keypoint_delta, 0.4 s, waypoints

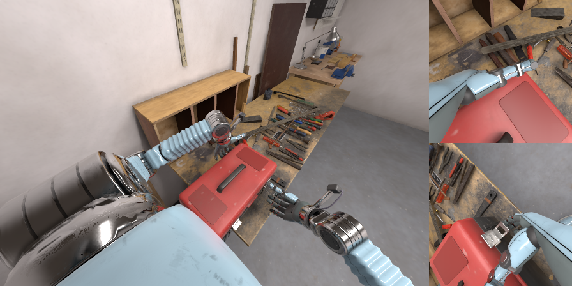R 218 522 268, -70 5 72, 32 92 24, 108, tips 16 23 126, 26 185 110, 6 192 117, -14 184 111, -40 174 81. L 104 502 412, 70 61 -38, 28 -72 -64, 97, tips 110 -75 71, 27 -184 111, 5 -192 117, -15 -186 109, -42 -176 76. Camera 685, 0 71 71, 100 0 0

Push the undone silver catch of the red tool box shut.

R511447510510498512488510485i503493505m500500500r500500500 L503500497501497496499503502t500501500i500500500m500500500r500500500l500500500
